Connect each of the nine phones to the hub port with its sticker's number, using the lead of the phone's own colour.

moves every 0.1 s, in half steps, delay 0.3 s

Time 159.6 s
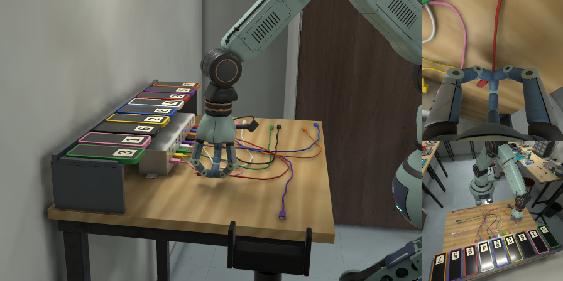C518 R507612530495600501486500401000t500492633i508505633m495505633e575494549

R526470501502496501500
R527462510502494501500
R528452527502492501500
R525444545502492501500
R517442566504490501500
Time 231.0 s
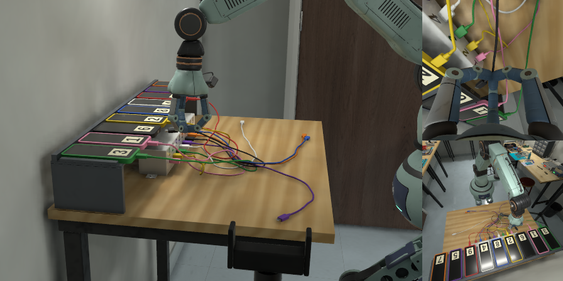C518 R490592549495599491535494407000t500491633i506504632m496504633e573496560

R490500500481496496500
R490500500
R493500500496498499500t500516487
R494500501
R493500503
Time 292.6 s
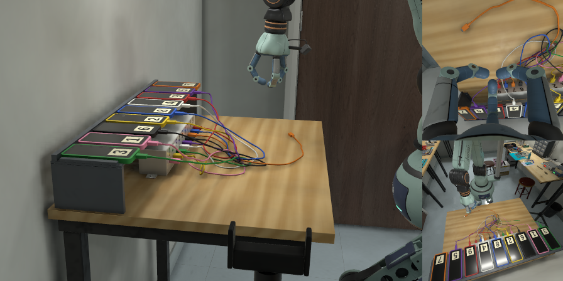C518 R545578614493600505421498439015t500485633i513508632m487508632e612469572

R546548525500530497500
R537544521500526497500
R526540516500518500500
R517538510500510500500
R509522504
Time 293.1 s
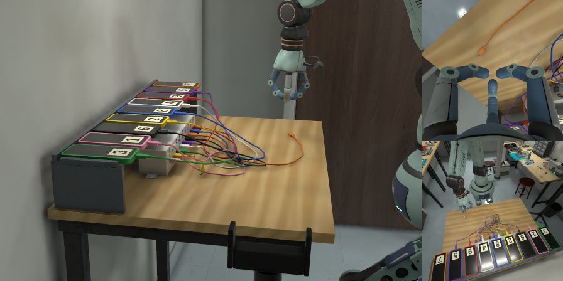C518 R560590623497600505405499468015t500485633i513508632m487508632e611471576

hold
hold
R500500500
R500504500
R501518496
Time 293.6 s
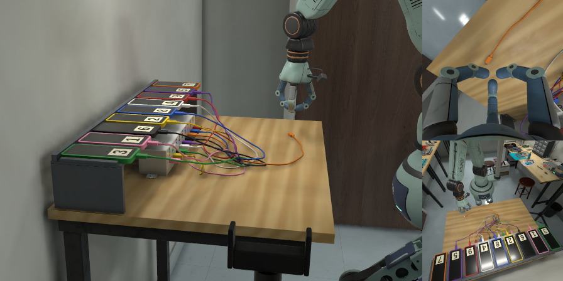C518 R564598625498600505403499477015t500485633i513508632m487508632e608472579

R501536491500502500500
R501548488
R501552488500502500500
R501548491
R502542494500502500500
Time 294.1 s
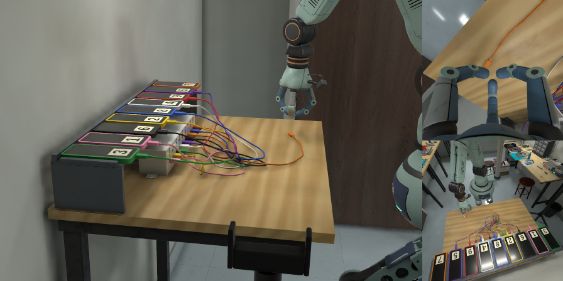C518 R565603624498600505403500478015t500485633i513508632m487508632e606474581

R501536496
R500530497
R500524500
R500520500
R500516500
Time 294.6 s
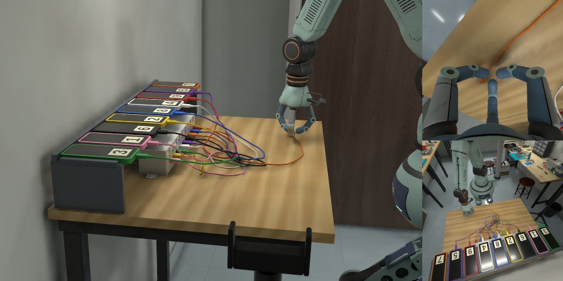C518 R565615622499600505402500479015t500485633i513508632m487508632e599478585

R500512500
hold
hold
Rt500504501i497498502m504498501
hold
Ri497498501m504498500
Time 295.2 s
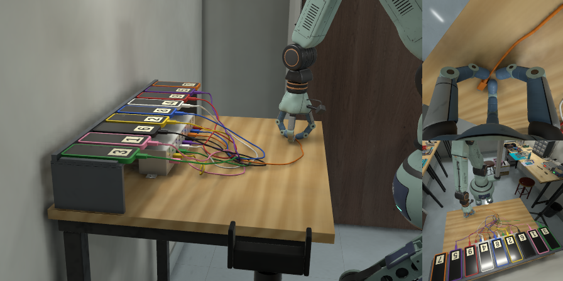C518 R565619622499600505402500479014t500485632i512508631m487508632e596481588

Rt500504501i497498501m504497500
Rt500504500i497498501m504497500
Ri497498501m504497500
Rt500504500i496497500m504497500
Rt500499500i498498500m505497500
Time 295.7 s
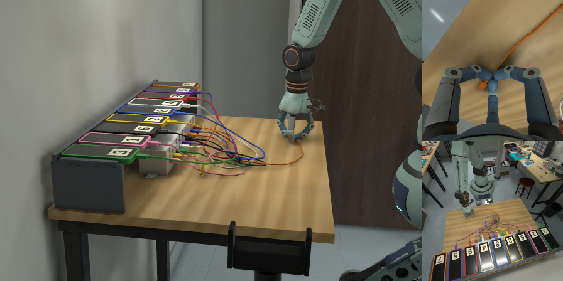C518 R565619622499600505402500479004t500490632i509505632m491505632e597481588

Rt500501500i500499500m501499499
Rt500507495i491495493m509494492
Rt500513490i484491486m516491485
R500508500t500517487i479488480m521488479
hold
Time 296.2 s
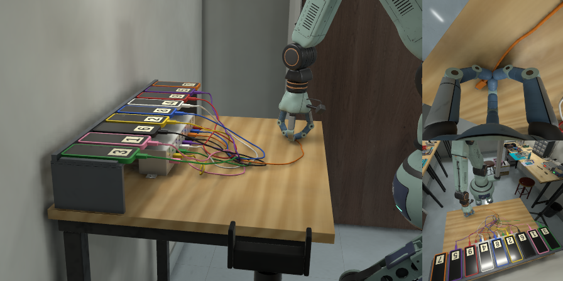C518 R565619622499600505402500479002t500490633i508505633m493504633e597481588

hold
R500500500i480489482
R500494500
R500486500
R500478500i480489481
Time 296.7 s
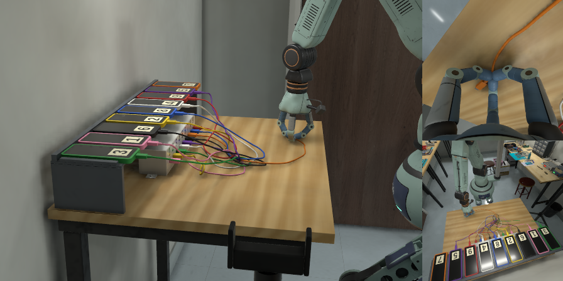C518 R565619622499600505402500479000t500492632i507504631m494505632e596481588

R500472500
R500470500
R500480500
hold
hold
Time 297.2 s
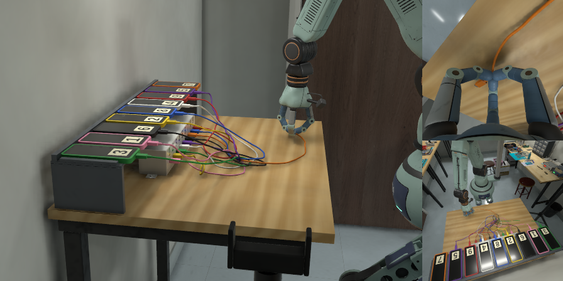C518 R565614622499600505402500479000t500492632i507504632m494505632e599479586

hold
hold
R495488504500498500500
R490474507500494500500
R485464514502484501500
R480460518502474501500
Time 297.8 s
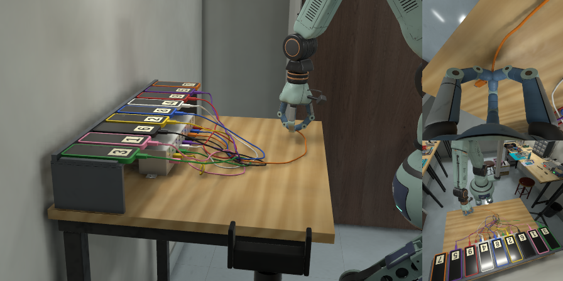C518 R565612622499600505402500479000t500492632i507504632m494505632e601477584

R475458524500468503500
R473460532500464503500
R470464535500462503500
R469468537502462501500
R472474536502462501500
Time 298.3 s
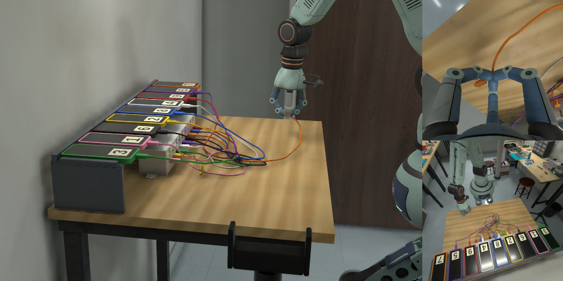C518 R559601627496600505409499458000t500492632i507504632m494504632e604475582

R472476536500462503500
R472478536500462503500
R471480538500462503500
R471482538500462503500
R472484536502462501500
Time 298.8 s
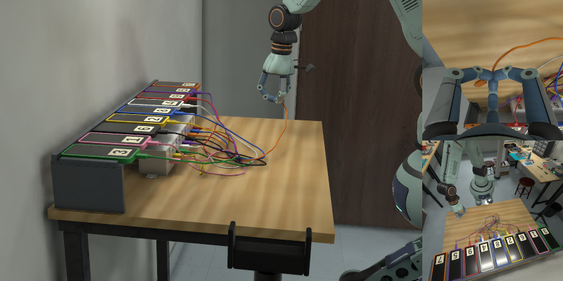C518 R551593637492600504430498428000t500492632i507504632m494504632e603476585

R472486536502462501500
R471488538500464503500
R470488540500464503500
R471490538502462504500
R471494538502462504500
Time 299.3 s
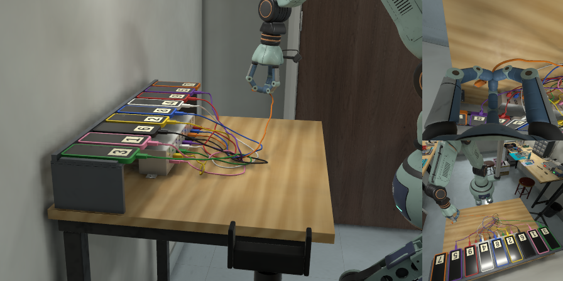C518 R543589647490600501461497408000t500492632i507504632m494504632e600480591

R470496540500462503500
R467498540500464503500
R466500542500464503500
R466502542500462503500
R464506541502462504500
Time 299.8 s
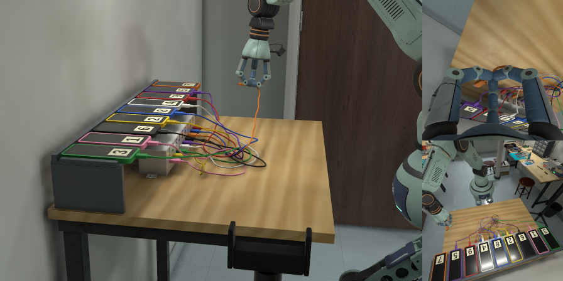C518 R534587658488599498496497400000t500492632i507504632m494504632e595487599

R460508543502462504500
R457510543502464501500
R451512541502468501500
R450512536500476503500
R453512528500486503500
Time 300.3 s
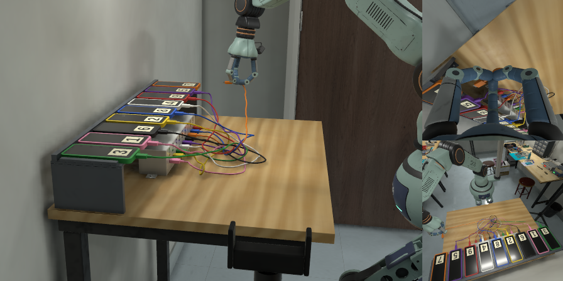C518 R523588670487599494532498405000t500492632i507504632m494504632e588500610

R460510518
R466508510
R474506506
R485502504
hold
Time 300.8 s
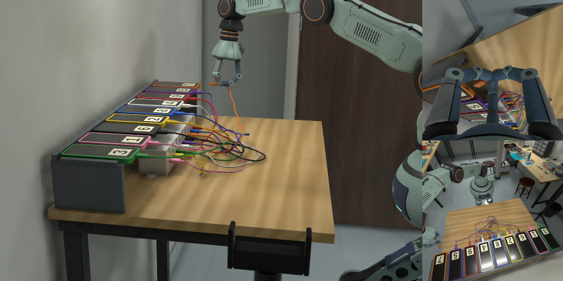C518 R511591677488599492546499411000t500492632i507504632m494504632e580521620

R500500500
hold
hold
R493502495506496499500
R487506491511492498500
